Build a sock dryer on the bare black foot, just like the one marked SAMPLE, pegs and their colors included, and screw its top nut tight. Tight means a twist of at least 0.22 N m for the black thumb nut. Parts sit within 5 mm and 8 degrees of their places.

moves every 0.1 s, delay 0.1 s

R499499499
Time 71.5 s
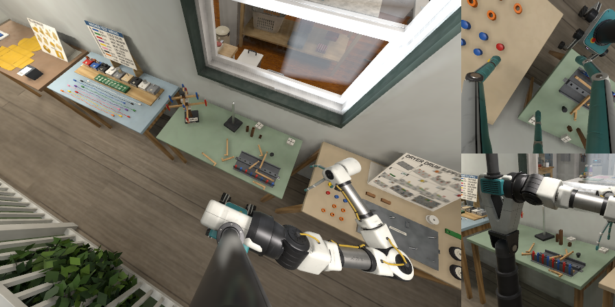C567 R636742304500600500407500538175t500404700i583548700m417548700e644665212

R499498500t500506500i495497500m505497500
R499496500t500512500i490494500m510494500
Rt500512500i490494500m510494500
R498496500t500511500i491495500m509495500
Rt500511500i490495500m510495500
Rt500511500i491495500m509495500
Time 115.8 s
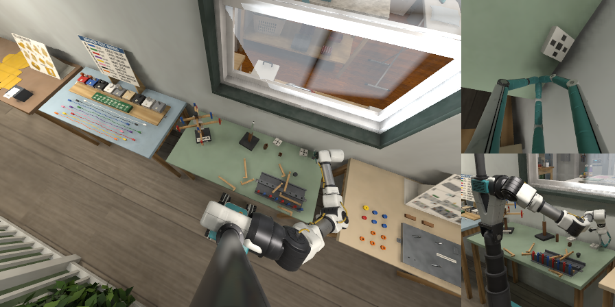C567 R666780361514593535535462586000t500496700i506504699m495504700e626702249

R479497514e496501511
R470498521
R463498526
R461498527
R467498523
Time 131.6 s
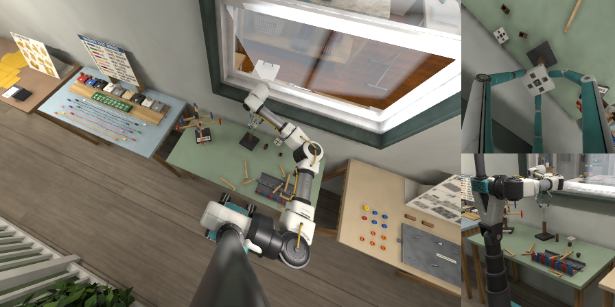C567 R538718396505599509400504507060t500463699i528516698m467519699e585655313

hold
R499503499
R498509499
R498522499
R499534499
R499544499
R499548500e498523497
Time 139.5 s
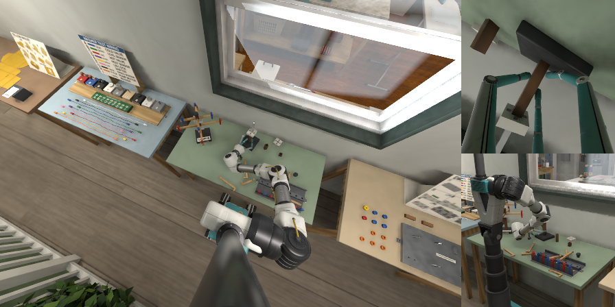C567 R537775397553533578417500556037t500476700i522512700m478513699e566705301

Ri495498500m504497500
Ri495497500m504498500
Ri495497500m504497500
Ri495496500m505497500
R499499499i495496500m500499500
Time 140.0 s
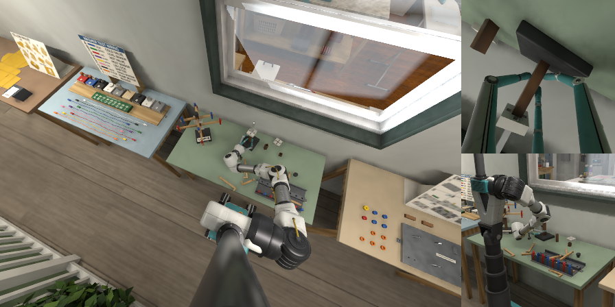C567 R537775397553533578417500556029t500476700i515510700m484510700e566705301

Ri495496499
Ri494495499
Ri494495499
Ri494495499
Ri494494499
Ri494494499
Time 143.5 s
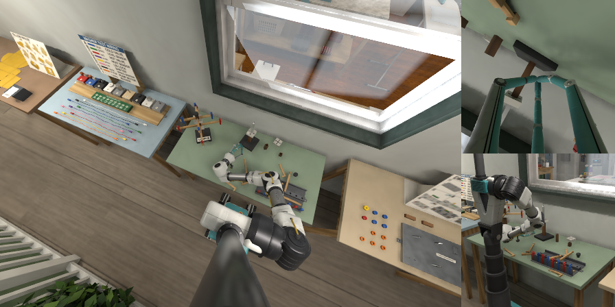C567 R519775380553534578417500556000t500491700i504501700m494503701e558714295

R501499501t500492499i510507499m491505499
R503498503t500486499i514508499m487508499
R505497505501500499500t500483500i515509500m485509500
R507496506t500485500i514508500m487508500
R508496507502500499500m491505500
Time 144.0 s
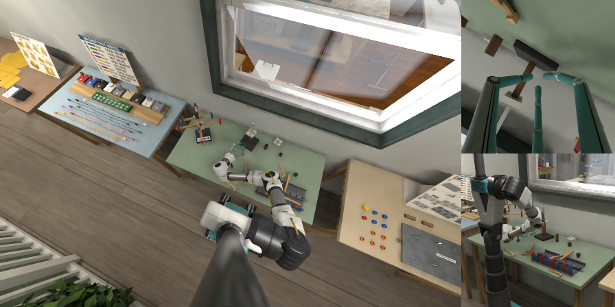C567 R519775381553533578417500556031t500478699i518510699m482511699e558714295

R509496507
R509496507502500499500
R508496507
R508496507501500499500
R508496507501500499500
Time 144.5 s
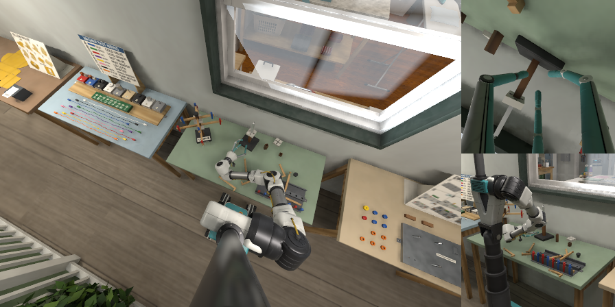C567 R523774384553531579417500556050t500469699i527516699m473516699e560713295

R508496507501500499500
R508496507502500499500
R508496507
R509496507502500499500
R509496507
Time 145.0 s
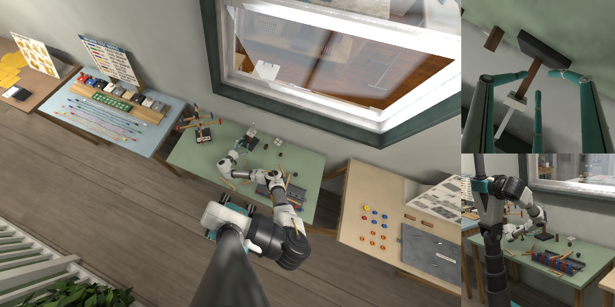C567 R526772387554529579417500556051t500469699i527516699m473516699e562712296

R508496507501500499500
R508496507501500499500
R508496508501500499500e503494504
R508497509501500499500
R509498511501500499500
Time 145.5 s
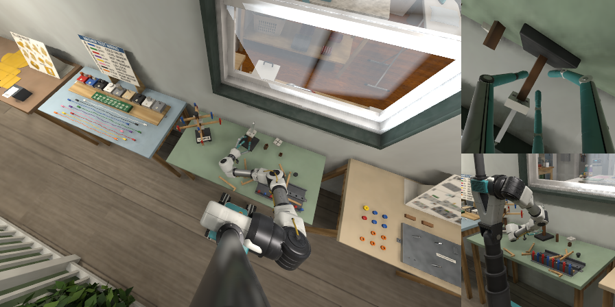C567 R530771390554527580417500556051t500469699i527516699m473516699e564711297

R510501514
R512503516
R513504518
R513505519
R513505519
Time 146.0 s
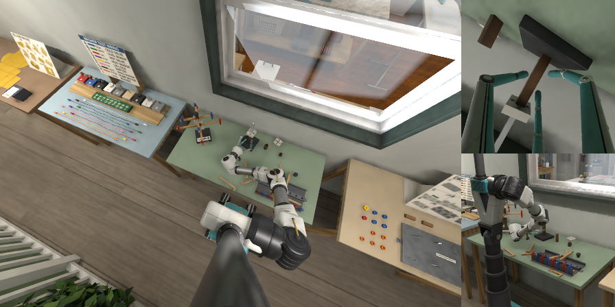C567 R534772395554526580417500556051t500469699i527516699m473516699e564710298

R511505518
R509504515
R507503511
R504501506
hold
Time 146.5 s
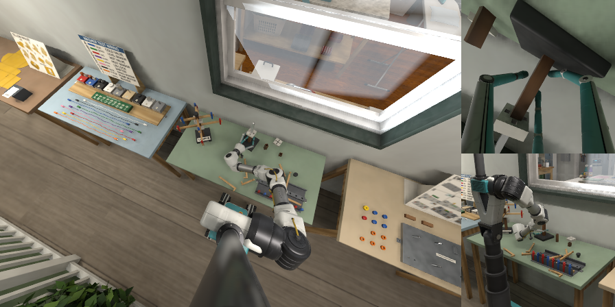C567 R539774402554526580417500556051t500469699i527516699m473516699e563710298

hold
Rt500504500i496498500m504498500
Rt500510500i491495500m509495500
Rt500508498i489494497m510494497
Rt500500501i499500500m500499500
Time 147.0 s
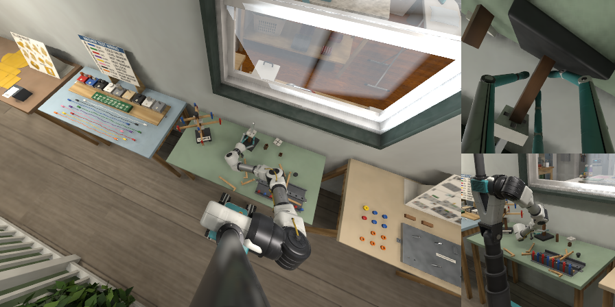C567 R539774403554526580417500556041t500474699i524514699m477514699e563710298

Rt500501501i499500501m501499501
Rt500512497i486492496m514492496
Rt500502500i500499501m500500501
Rt500498501i503501501m498502501
Ri502501503m498501503
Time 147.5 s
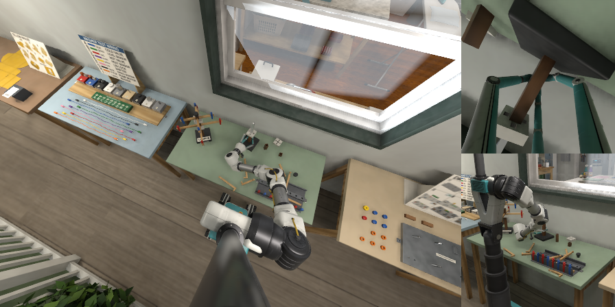C567 R540774403554526580417500556016t500483698i511507697m488506697e563710298

R499500499
R499501499
R499503500i495497500m505497500
R499503500i495497500m505498500
R499503500i495497500m505498500
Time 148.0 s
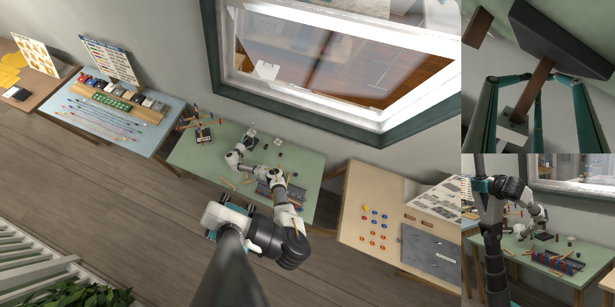C567 R540775403554526580417500556021t500478700i513507700m487507700e563710298

Ri495497500m505497500
R498501499i495497500m505497500
Ri495497500m505497500
Rt500503499i496498498m503498498
Rt500516495i482490491m518490491
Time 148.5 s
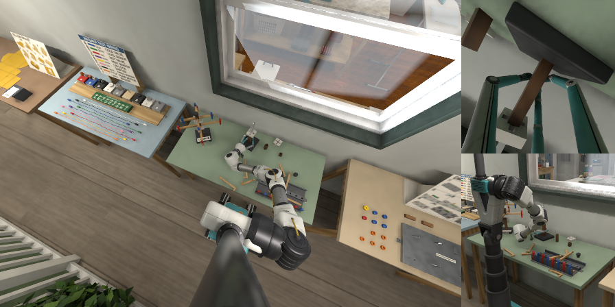C567 R539776403554526580417500556010t500478700i505502700m494503700e562710298

Rt500504500i497499499m503499499
Ri497500499m503500499
Rt500512496i479490490m520491491
Rt500528487i462480476m537481477
Rt500535483i454476468m545477469
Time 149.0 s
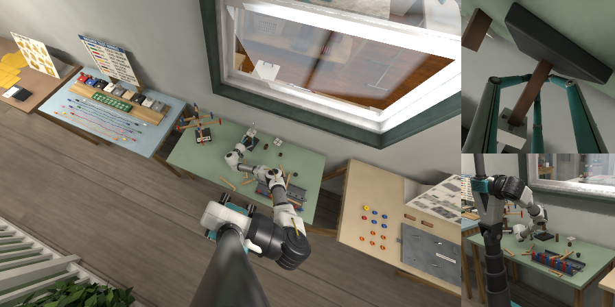C567 R539776403554526580417500556003t500485699i504500699m495500699e562710298

Rt500532485i459475470m542483472
Rt500533485
R493502493500499500500i479475481m520489488
R492501491t500523489i482478484m513492494
hold
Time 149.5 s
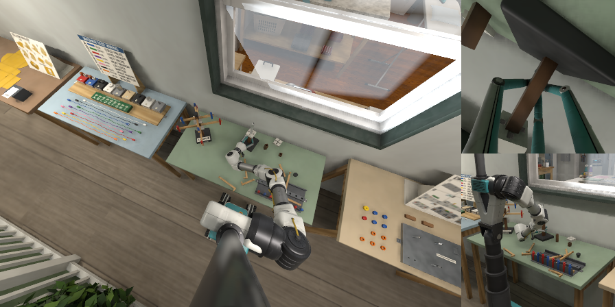C567 R541776404554526580417501556022t500498693i477498687m524487680e562710297

Rt500521490m513492492
hold
R491501491
R490501490e496501500
R487501487e496502500
R484501485
R482501483
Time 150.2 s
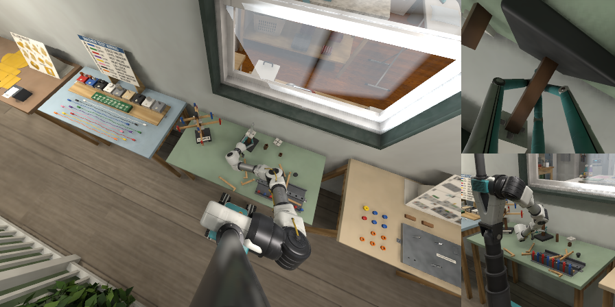C567 R540776404554526580417501556022t500499693i477498689m524486683e562709298

R480501482
R480501482
R483501486
hold
hold
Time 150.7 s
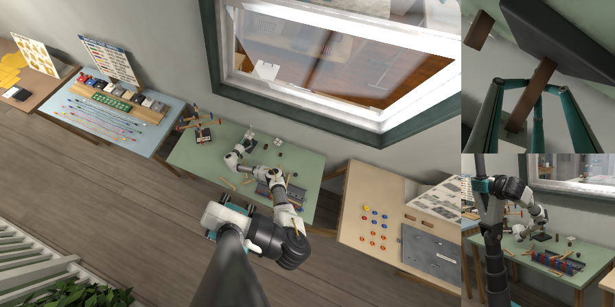C567 R537775401554526580417501556023t500499693i477497689m525486683e561710297

hold
hold
hold
hold
R487501490
R484501488
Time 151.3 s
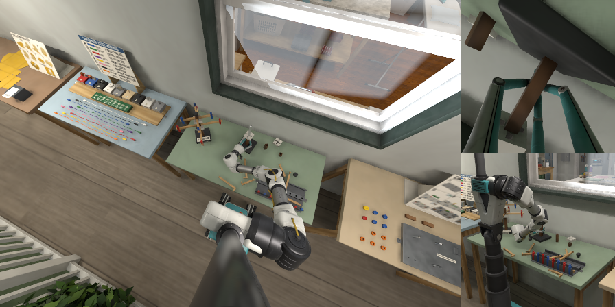C567 R536775400554526580417501556023t500499693i477496689m525485683e561710297

R480501484
R475501480
R472501477
R471501476
R472501478
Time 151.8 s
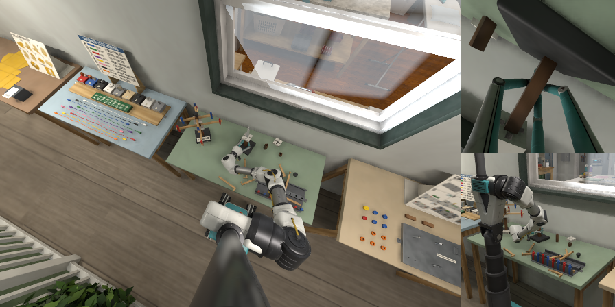C567 R532775396554526580417501555024t500498693i477496689m525485683e560711297

R471501478
R471501478e486514489
R472501478
R472501477
R472500477
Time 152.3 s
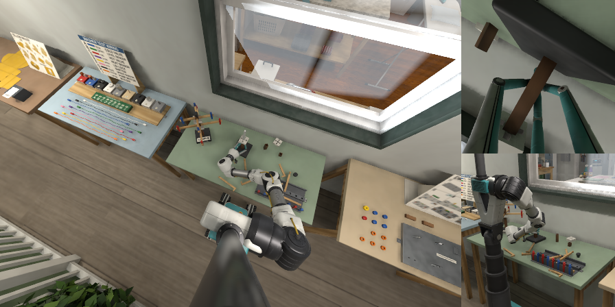C567 R525776390554526580417501555024t500499693i477495689m526484682e557714294

R474500479
R473500478
R471500475e484512489
R471500475e484515485
R473500477
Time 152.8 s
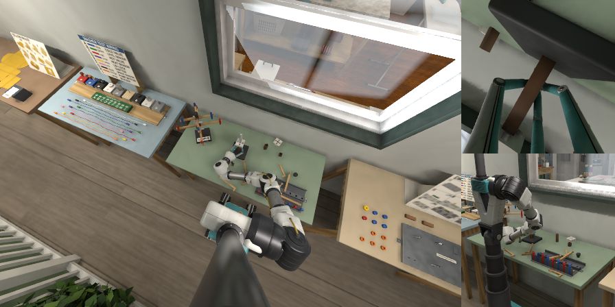C567 R519776385554526580417501556024t500500693i477494689m527483681e554717292

R474500478
R474500478t500523489i479481482m512494494
R473500477
R475500478
R478500480t500517492i484486486m509496494e487509490
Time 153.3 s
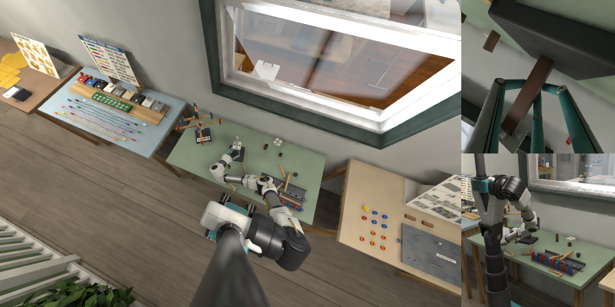C567 R513776379554526580417501556027t500501693i477493689m528482681e550720288

R484500486t500504498i496495496m501500499e490508491
Rt500497501i508501504m496503502
Rt500497500i509501504m495503502
Rt500498499m495503502
Rt500501499i504498501m496502501
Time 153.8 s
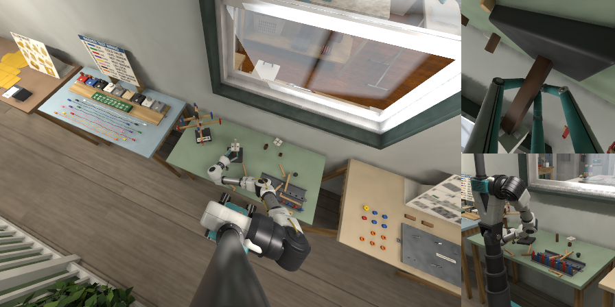C567 R510776376554526580417501556027t500495695i477497690m527483682e548722286

R495499496t500497500i509501502m489506505
Rt500485503i526510506m466520513
Rt500474504i533514507m450530516
Rt500468503i533513505
Rt500483501i523507502
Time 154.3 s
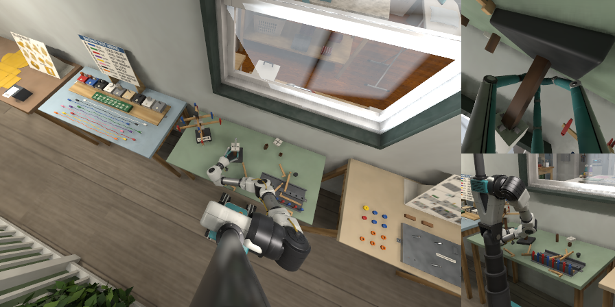C567 R509776375554526580417500555025t500472699i508510697m486507697e548723286

Rt500497500i513504501m494504501
Rt500506501i506502501
Rt500506501i506501501
Rt500505500i506502501
Ri507502501
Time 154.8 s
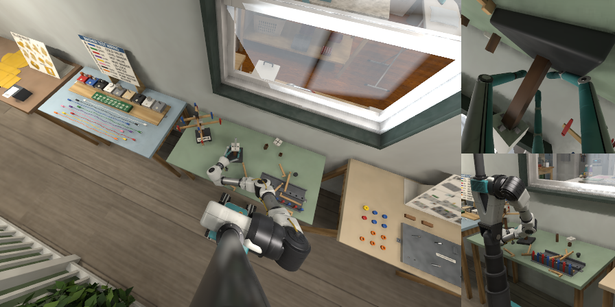C567 R509776376554526580417500556049t500466700i523515699m474515699e547723286

Ri507502501m499501501
Ri508502501
Ri508502501
Ri509502501
Ri509503501
Ri509503501
Ri510503501
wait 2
R496499494i510503500
R494496488i511503500
R489492478e501509489
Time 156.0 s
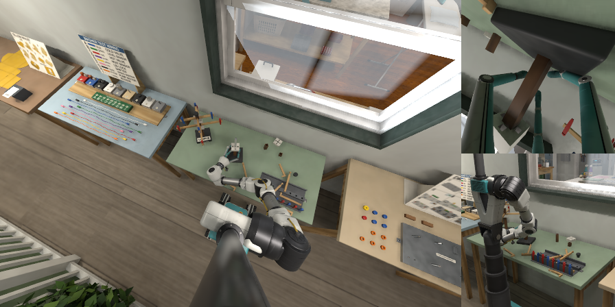C567 R509775375554526580417500556051t500468699i526516700m472516700e548723286

R486488470e500516480
R484485464e499522472
R484483462500500500500i501500500e499523468
R487485462496497502500i494498500e508523467
R490489462492493506500t500502501i497501500m503498500e520521467
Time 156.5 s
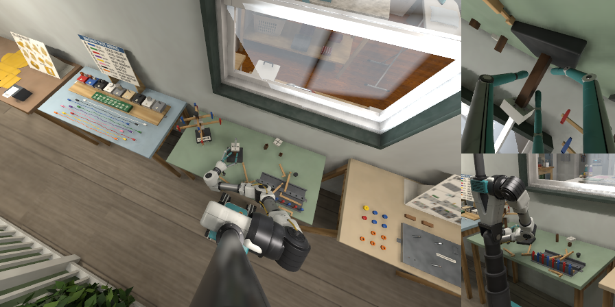C567 R504771363553527580417500555057t500468699i535518700m472516700e548728279

R496494463485487510500t500504501i494499500e540516470
R501499465480482514500t500503500i495498500e555510474
R507502466475479516500e566503477
R511504466472478516500i499499499e570497480
R515504466469477515500i497498500e569491483
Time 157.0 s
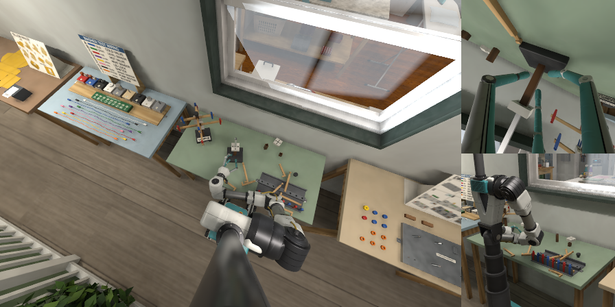C567 R502772350531553579408498538046t500472700i527516700m475514700e563734268

R519505467467477512500e567485486
R524506468465477509500e563480492
R529506470464477506500e559474498
R534507473463477503500
R538508475463477500500
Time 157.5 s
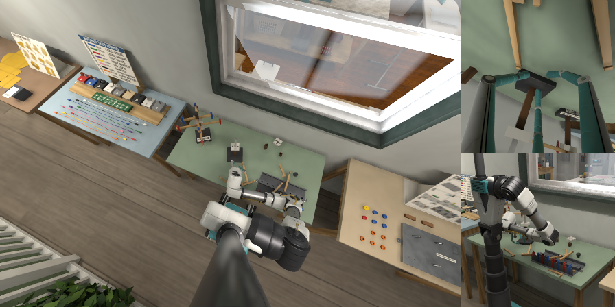C567 R509777336502586551401496510044t500472699i525514700m475514700e588729264

R540509479463477496500
R541509483465478494500
R534507488471482494500
R525504491479488496500
R515502494487493498500
